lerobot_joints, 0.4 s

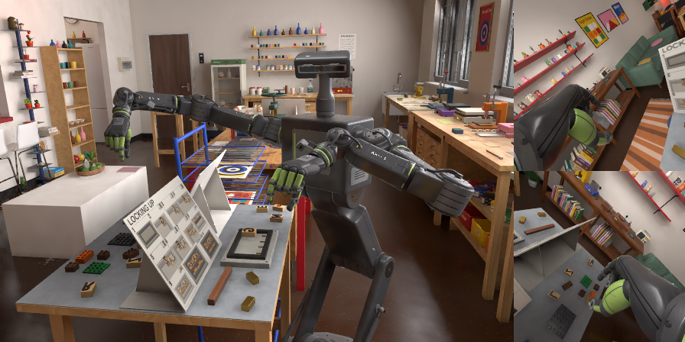R joints 124 58 -122 46 -42 82 119, 525 -495 340, 2 4 -100, 68 73 4, 24, tips 15 20 124, 15 74 125, 6 43 74, -10 40 66, -22 39 59. L joints 63 63 -46 137 38 -78 60, 471 199 321, 49 -4 -87, -87 8 -49, 37, tips 15 -11 124, 15 -82 126, 6 -43 74, -10 -40 66, -21 -39 59. Torso joints 463. Base. Camera 1159 838 657, -67 -70 -26, -72 70 -2
{"right_j1.pos": 124.0, "right_j2.pos": 57.6, "right_j3.pos": -122.0, "right_j4.pos": 46.1, "right_j5.pos": -41.7, "right_j6.pos": 81.8, "right_j7.pos": 118.5, "right_grip.pos": 25, "right_thumb_x.pos": 15.0, "right_thumb_y.pos": 19.6, "right_thumb_z.pos": 124.4, "right_index_x.pos": 14.9, "right_index_y.pos": 74.3, "right_index_z.pos": 125.3, "right_middle_x.pos": 6.1, "right_middle_y.pos": 43.3, "right_middle_z.pos": 74.3, "right_ring_x.pos": -10.1, "right_ring_y.pos": 40.2, "right_ring_z.pos": 66.0, "right_little_x.pos": -21.6, "right_little_y.pos": 39.3, "right_little_z.pos": 59.5, "left_j1.pos": 63.1, "left_j2.pos": 62.7, "left_j3.pos": -46.1, "left_j4.pos": 136.8, "left_j5.pos": 38.1, "left_j6.pos": -78.5, "left_j7.pos": 59.9, "left_grip.pos": 38, "left_thumb_x.pos": 15.0, "left_thumb_y.pos": -11.1, "left_thumb_z.pos": 124.5, "left_index_x.pos": 15.1, "left_index_y.pos": -82.0, "left_index_z.pos": 125.6, "left_middle_x.pos": 6.3, "left_middle_y.pos": -43.2, "left_middle_z.pos": 73.9, "left_ring_x.pos": -9.7, "left_ring_y.pos": -39.9, "left_ring_z.pos": 65.7, "left_little_x.pos": -21.0, "left_little_y.pos": -39.0, "left_little_z.pos": 59.4, "t1.pos": 462.9, "forward.pos": 0.0, "left.pos": 0.0, "turn_left.pos": 0.0}

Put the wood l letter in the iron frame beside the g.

{"right_j1.pos": 124.0, "right_j2.pos": 57.7, "right_j3.pos": -122.0, "right_j4.pos": 46.2, "right_j5.pos": -41.7, "right_j6.pos": 81.8, "right_j7.pos": 118.4, "right_grip.pos": 25, "right_thumb_x.pos": 15.2, "right_thumb_y.pos": 19.7, "right_thumb_z.pos": 124.4, "right_index_x.pos": 14.7, "right_index_y.pos": 73.8, "right_index_z.pos": 124.9, "right_middle_x.pos": 6.0, "right_middle_y.pos": 43.4, "right_middle_z.pos": 74.4, "right_ring_x.pos": -10.1, "right_ring_y.pos": 40.2, "right_ring_z.pos": 66.6, "right_little_x.pos": -21.2, "right_little_y.pos": 38.8, "right_little_z.pos": 60.4, "left_j1.pos": 63.2, "left_j2.pos": 62.6, "left_j3.pos": -46.2, "left_j4.pos": 136.8, "left_j5.pos": 38.0, "left_j6.pos": -78.7, "left_j7.pos": 59.9, "left_grip.pos": 38, "left_thumb_x.pos": 15.1, "left_thumb_y.pos": -11.0, "left_thumb_z.pos": 124.5, "left_index_x.pos": 14.9, "left_index_y.pos": -82.5, "left_index_z.pos": 125.6, "left_middle_x.pos": 6.3, "left_middle_y.pos": -43.6, "left_middle_z.pos": 73.4, "left_ring_x.pos": -9.8, "left_ring_y.pos": -40.8, "left_ring_z.pos": 65.1, "left_little_x.pos": -20.8, "left_little_y.pos": -38.9, "left_little_z.pos": 59.4, "t1.pos": 462.9, "forward.pos": 6.2, "left.pos": 1.1, "turn_left.pos": 1.7}
